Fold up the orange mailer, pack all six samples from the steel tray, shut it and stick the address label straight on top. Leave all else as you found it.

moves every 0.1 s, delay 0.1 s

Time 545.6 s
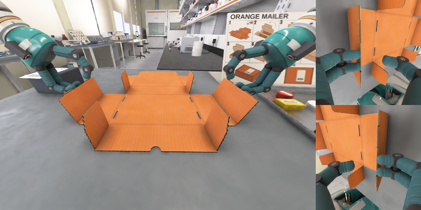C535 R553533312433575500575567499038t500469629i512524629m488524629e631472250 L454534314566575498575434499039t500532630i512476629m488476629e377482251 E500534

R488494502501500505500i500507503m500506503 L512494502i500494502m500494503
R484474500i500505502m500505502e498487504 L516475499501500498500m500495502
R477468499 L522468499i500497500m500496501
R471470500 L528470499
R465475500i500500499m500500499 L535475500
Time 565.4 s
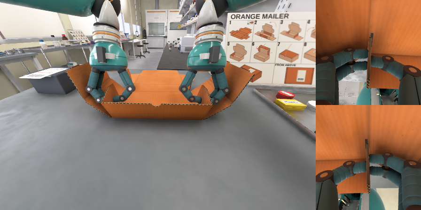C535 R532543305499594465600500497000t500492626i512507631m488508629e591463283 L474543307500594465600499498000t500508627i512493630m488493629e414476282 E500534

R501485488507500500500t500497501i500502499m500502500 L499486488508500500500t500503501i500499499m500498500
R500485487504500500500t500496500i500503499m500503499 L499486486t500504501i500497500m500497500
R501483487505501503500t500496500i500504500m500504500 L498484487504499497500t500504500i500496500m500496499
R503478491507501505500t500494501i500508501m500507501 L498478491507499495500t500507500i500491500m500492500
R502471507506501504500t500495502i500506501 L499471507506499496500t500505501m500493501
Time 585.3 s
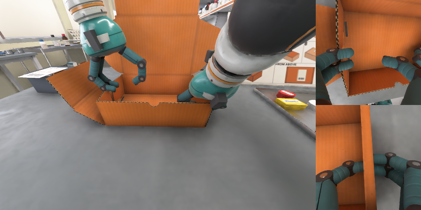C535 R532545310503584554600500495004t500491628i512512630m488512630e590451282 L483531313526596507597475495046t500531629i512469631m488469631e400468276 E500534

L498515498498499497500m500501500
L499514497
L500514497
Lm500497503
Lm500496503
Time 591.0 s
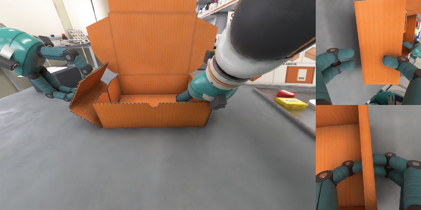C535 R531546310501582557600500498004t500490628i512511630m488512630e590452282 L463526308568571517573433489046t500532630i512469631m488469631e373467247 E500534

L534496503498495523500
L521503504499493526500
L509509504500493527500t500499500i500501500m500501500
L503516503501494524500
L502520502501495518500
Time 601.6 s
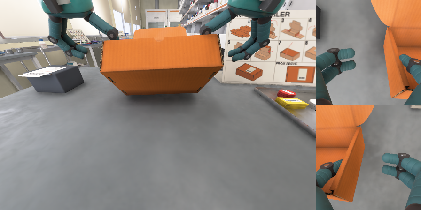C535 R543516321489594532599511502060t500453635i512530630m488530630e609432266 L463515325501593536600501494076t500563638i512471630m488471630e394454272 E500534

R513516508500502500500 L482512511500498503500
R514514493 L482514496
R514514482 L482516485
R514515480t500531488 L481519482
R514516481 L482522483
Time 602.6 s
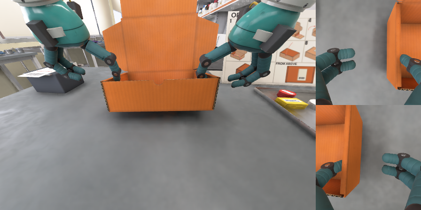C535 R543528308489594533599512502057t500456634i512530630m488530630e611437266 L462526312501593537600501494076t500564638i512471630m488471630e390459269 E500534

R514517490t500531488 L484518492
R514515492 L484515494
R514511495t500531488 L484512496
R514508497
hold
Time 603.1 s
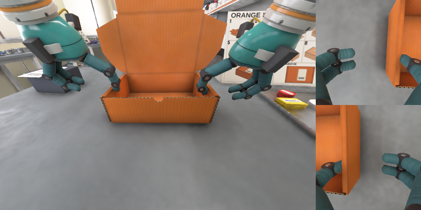C535 R543533304488594533599512502057t500456634i512530630m488530630e612439267 L462530309502593538600500494076t500564638i512471630m488471630e389461268 E500534

R514505500
Rt500531487
hold
hold
hold
hold
hold
Rt500532486
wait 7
Rt500532485
hold
hold
Rt500532485
hold
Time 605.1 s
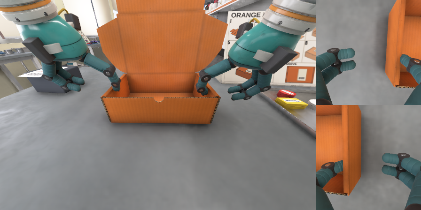C535 R542533304488594533599512502056t500457633i512530630m488530630e611440267 L462530309503593537600499494076t500564638i512471630m488471630e389461268 E500534

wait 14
Rt500532485
hold
hold
hold
hold
hold
hold
hold
hold
hold
hold
hold
hold
R506506500 L498510501
R497507501 L513511501t500463494i500504499m500503499
R490505502500501500500 L522510502t500458491i500508497m500508497
R488502501t500519490e489500508 L524507502t500462491i500510497m500510497e528505520
R493498500t500512494 L514502501500499503500t500476494i500506498m500506498
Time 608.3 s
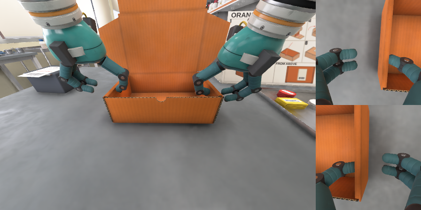C535 R537534304490594533599510501032t500481624i512530630m488530630e606440272 L473532309499593536600503495036t500530632i512478627m488478627e399464276 E500534

R499491500t500506496 L504493500t500503498i500492503m500492503
R501476500497500499500t500502498 L499477500499499501500t500509499
R501463499494501498500t500499500 L498462500497499500500t500509498
R503456499493501498500t500495503 L494457499497499499500
R508459498493501497500t500489506e504477485 L487461497497499499500t500501499
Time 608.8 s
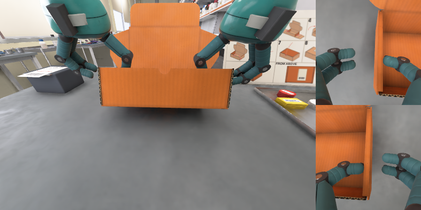C535 R537519304493596527600508499030t500483622i512530630m488530630e607431267 L472517309498594534600503497047t500534629i512470630m488470630e399456275 E500534

R521470495493500497500t500487506e512484481 L475468494497499500500t500498500
R535483492493500497500t500489505 L465476492496499500500t500497501
R543493490492501497500 L460482490496499499500
R545495489493501497500 L459482490497499499500
R545497489493501496500 L459483490497498500500
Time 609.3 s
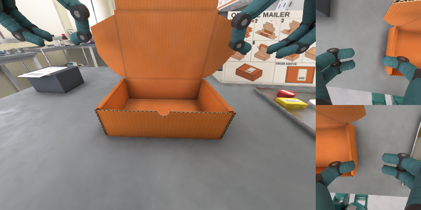C535 R553509300497599515600503497044t500469629i512530630m488530630e616428257 L456504305499596529600502498045t500532629i512470630m488470630e388449264 E500534

R542497490493501496500 L461485491496498500500
R525498494 L476491495
R508500498
hold
hold
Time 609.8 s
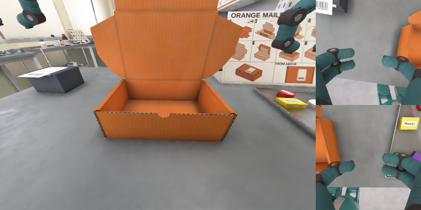C535 R568508297501600508600500497044t500469630i512530630m488530630e625430247 L443499303499597525600502500045t500532630i512470630m488470630e378445251 E500534

L500500500
hold
L500499500
R500500500 L499499500
hold
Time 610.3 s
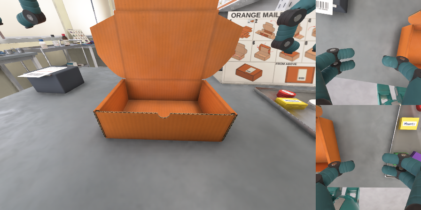C535 R567508297501600508600499496044t500469630i512530630m488530630e624430247 L443498303498597525600502500045t500532630i512470630m488470630e378445251 E500534

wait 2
Rt500498502i500502502m500502502
Rt500491510i500511510m500511510
Rt500479515i500527516m500526516
Rt500465513i500532513m500532513
Rt500471507i500526506m500526506
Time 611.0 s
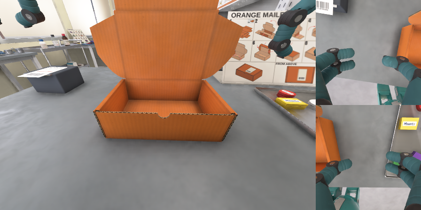C535 R567508297501600508600499496068t500458640i512544641m488544641e624430247 L443498303498597525600502500045t500532630i512470630m488470630e378445251 E500534

Rt500481500
Rt500491498i500509499m500509499
Rt500495499
Rm500503500
hold
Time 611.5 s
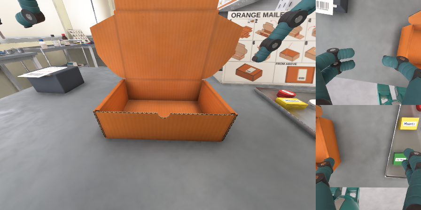C535 R567508297501600508600499496126t500425645i512573646m488573646e624430247 L443498303498597525600502500045t500532630i512470630m488470630e378445251 E500534

R510501501499507500500t500512500i500491500m500490500
R527503502499519500500i500487500m500488500e509501488
R540505502499528501500t500511500i500488500m500489500e513504480
R544505503499530501500t500507500i500489500m500489500e514506479
R544506503499530500500t500506500i500488500m500489500
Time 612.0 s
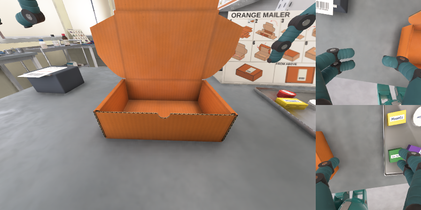C535 R580509297503600506594500466105t500438646i512560647m488561647e629432240 L443498303498597525600502500045t500532630i512470630m488470630e378445251 E500534

R543505503499530500500t500506500i500490500m500489500 L500500500
R543505502499530501500t500506500i500495500m500496500
R543506502499530501500t500507500i500497500m500496500
R543506503499530500500t500499500i500497500m500498500
R543505503499530500500t500509501i500488500m500489500
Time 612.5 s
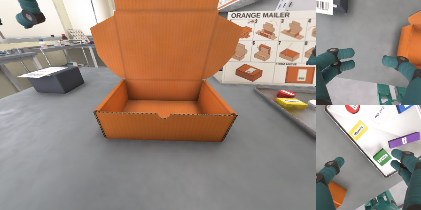C535 R604512299504600502560499420085t500447646i512549647m488550647e634436232 L443498302498597525600502500045t500532630i512470630m488470630e378445251 E500534

R543505503500530501500t500503500i500499500m500499500
R543505502500530501500t500506499i500498500m500497500
R542507502500530501500t500500499i500505500m500504500
R541511502500530501500
R537519502500530501500e499502502
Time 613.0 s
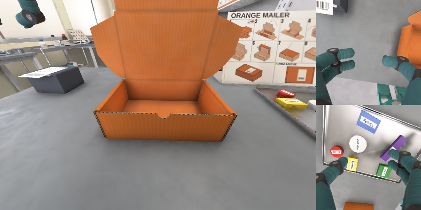C535 R625515300502600499512499401075t500452646i512545647m488545647e636439228 L443498302498597525600502500045t500532630i512470630m488470630e378445251 E500534

R529529501501529501500
R518526500501522500500
R508513499500511500500
hold
hold
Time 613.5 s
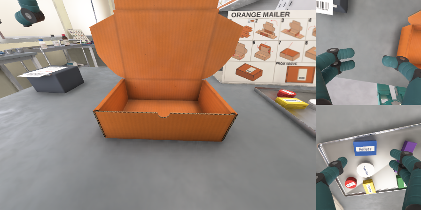C535 R639526300500600499468499405079t500451646i512547647m488548647e636440231 L443498302498597525600502500045t500532630i512470630m488470630e378445251 E500534

hold
hold
R502518504
R503535507500501500500
R502536505
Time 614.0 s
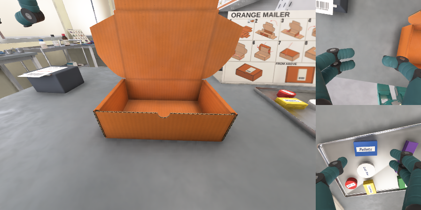C535 R639531301500600499469499405079t500451646i512547647m488548647e635442235 L443498302498597525600502500045t500532630i512470630m488470630e378445251 E500534

R501526502
R501517500
R500511500
R500506500
hold
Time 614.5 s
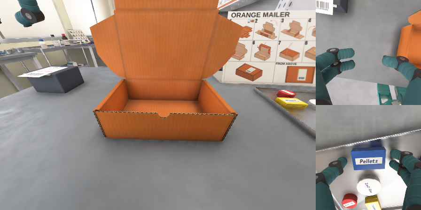C535 R640542302500600499468499405079t500451646i512547647m488548647e634445239 L443498302498597525600502500045t500532630i512470630m488470630e378445251 E500534

hold
Rt500506500i500495500m500496500
hold
Rm500496500
Rt500503500i500495500m500496500
Rt500504500i500495500m500496500
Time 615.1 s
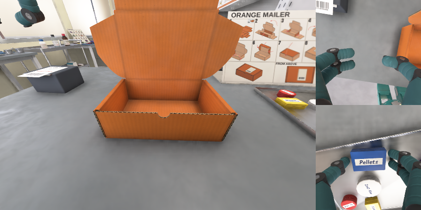C535 R640543302500600499468499405071t500457646i512543647m488546647e634445239 L443498302498597525600502500045t500532630i512470630m488470630e378445251 E500534

Rt500504500i500495500m500495500
Rt500505500i500495500m500495500
Rt500505500i500495500m500495500
Rt500505500i500495500m500495500
Rt500500499i500500499m500495500
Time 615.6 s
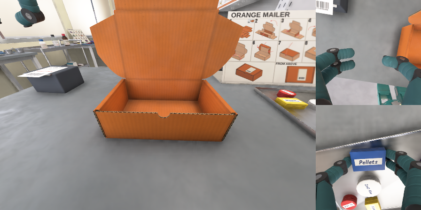C535 R640542302500600499468499405059t500462646i512537647m488540647e634445239 L443498302498597525600502500045t500532630i512470630m488470630e378445251 E500534

Rm500495500
Rt500499500m500495500
Rm500495500
Rt500504500i500498501m500498500
Rt500510499i500494500m500495499
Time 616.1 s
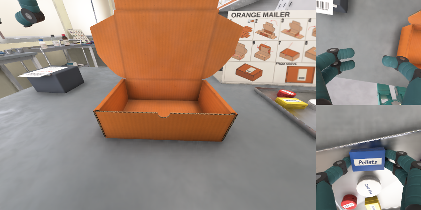C535 R640542302500600499468499405059t500461646i512537646m488536647e634445239 L443498302498597525600502500045t500532630i512470630m488470630e378445251 E500534

Rt500515497i500490499m500491498
Rm500490498
Rt500514497i500489498m500488498
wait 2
R500478500
R499457500
R498448500
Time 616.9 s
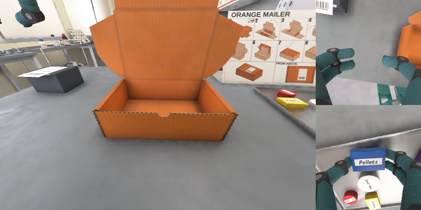C535 R640533302501600499468499405055t500464645i512536646m488536647e635442235 L443498302498597525600502500045t500532630i512470630m488470630e378445251 E500534

R494452499e500487486
R479464498500499500500
R463477496500498500500
R454490494499497500500
R451497495500497500500
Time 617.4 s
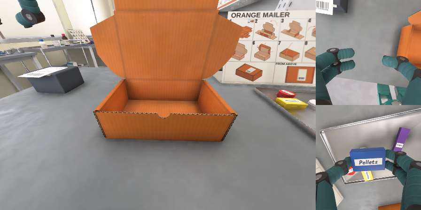C535 R625516301501600499471500404055t500464645i512536646m488536647e636438229 L443498303498597525600502500045t500532630i512470630m488470630e378445251 E500534

R450500495500497500500
R449500495500497500500
R450500494500497501500e491492514
R450500494500497501500
R450500494500497501500
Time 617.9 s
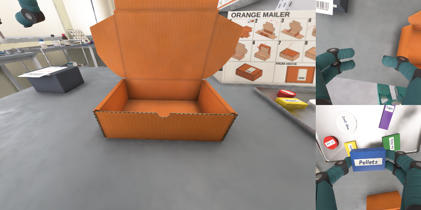C535 R598516297501600499476500403055t500464645i512536646m488536647e632434236 L443498302498597525600502500045t500532630i512470630m488470630e378445251 E500534

R450500495500497500500
R449501495500497500500
R449501496500496501500
R449500498500496501500e476490530
R449500501500497501500e471489532
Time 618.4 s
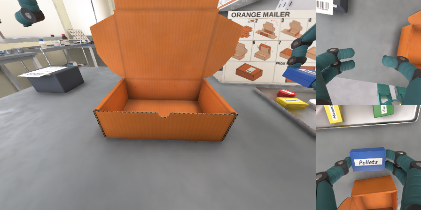C535 R569516295501600500482500402055t500464645i512536646m488536647e622430250 L443498302498597525600502500045t500532630i512470630m488470630e378445251 E500534

R450500503500497501500e468491532
R450500505499497501500
R450500506500497500500
R449500505500497500500
R449500505500497501500
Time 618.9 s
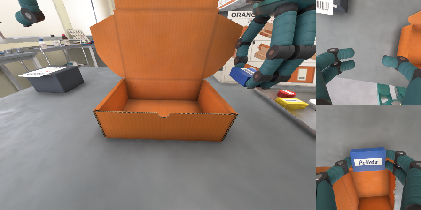C535 R542517298501600499488499401055t500464645i512536646m488536647e603427268 L443498302498597525600502500045t500532630i512470630m488470630e378445251 E500534

R450500506500497501500
R450500506500497501500e456500520
R450500505500497501500
R449500505500497500500
R453501505500497500500
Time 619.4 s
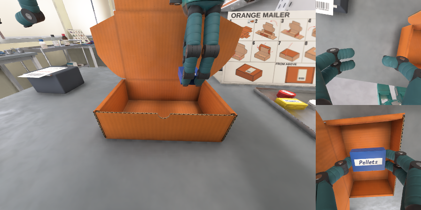C535 R514517301501600499494499400055t500464645i512536646m488536647e578429279 L443498303498597525600502500045t500532630i512470630m488470630e378445251 E500534

R471500503
hold
hold
hold
R500500500
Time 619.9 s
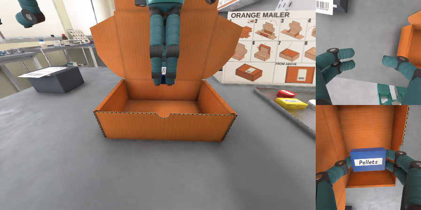C535 R506517302501600499495499400055t500464645i512536646m488536647e572430281 L443498302498597525600502500045t500532630i512470630m488470630e378445251 E500534

hold
R500512499
R501533497
R501548496
R500552496e490524510
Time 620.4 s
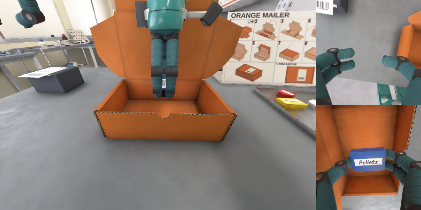C535 R507527301501600499495499400055t500464645i512536646m488536647e571433282 L443498302498597525600502500045t500532630i512470630m488470630e378445251 E500534

R500543497 Le500497499
R500527498
R500512500t500507499i500494499m500494499
Rt500499500i500499500m500499500
Rt500499500i500502500m500502500
